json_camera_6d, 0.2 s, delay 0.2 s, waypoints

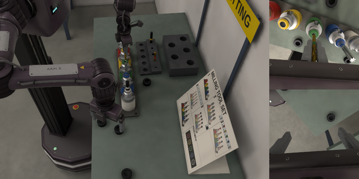R -103 130 1009, 0 63 78, 90 35 -28, 110. L -49 -209 1377, 1 63 78, 33 73 -60, 9. Base. Camera 1174, -1 -63 -78
{"right": {"position": [-0.103, 0.130, 1.009], "rotation": [0.444, -0.695, 0.566, 0.896, 0.345, -0.279], "gripper": 0.110}, "left": {"position": [-0.049, -0.209, 1.377], "rotation": [0.943, -0.266, 0.201, 0.333, 0.730, -0.596], "gripper": 0.009}, "base": [0.000, 0.000, 0.000]}

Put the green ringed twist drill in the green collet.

{"right": {"position": [-0.103, 0.130, 1.009], "rotation": [0.446, -0.693, 0.566, 0.895, 0.346, -0.282], "gripper": 0.110}, "left": {"position": [-0.051, -0.199, 1.389], "rotation": [0.943, -0.266, 0.200, 0.332, 0.731, -0.596], "gripper": 0.000}, "base": [0.000, 0.000, 0.000]}
